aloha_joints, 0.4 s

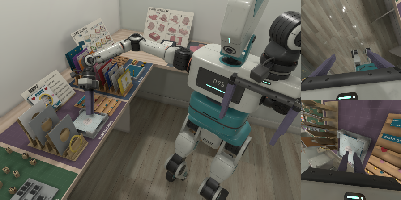R joints 96 91 -102 85 -54 62 46, 473 -482 902, 44 47 -77, -74 -31 -60, 20. L joints 156 27 -125 81 -36 104 -139, 399 187 1218, 0 0 -100, 0 -100 0, 128. Torso joints 312. Base. Camera 874 231 1603, -61 -49 -62, -65 75 4
[2.724, 0.474, -2.188, 1.407, -0.629, 1.809, -2.419, 1.00, 1.677, 1.582, -1.785, 1.480, -0.950, 1.086, 0.796, 0.15, 0.312, 0.000, 0.000, 0.000]

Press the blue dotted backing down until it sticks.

[2.724, 0.473, -2.188, 1.407, -0.629, 1.809, -2.419, 1.00, 1.669, 1.583, -1.791, 1.480, -0.943, 1.071, 0.784, 0.15, 0.312, 0.000, 0.000, 0.000]
